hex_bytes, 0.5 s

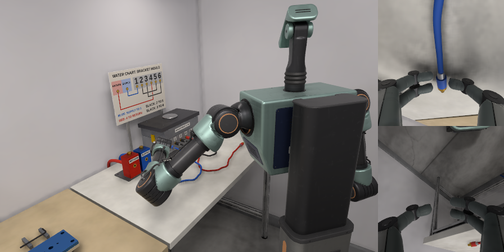R 514 667 1193, -5 93 37, -98 3 -20, 30, tips 0 -24 129, 12 23 130, -12 23 131. L -230 680 1058, -35 94 2, 21 10 -97, 25, tips 0 21 129, 12 -21 130, -12 -21 130. Base. Camera 689, -2 34 94, 100 6 0

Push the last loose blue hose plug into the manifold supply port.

800800800800800800C2280080080080080080080080080081280982E800800800E328007C7806800852803800847806800800800
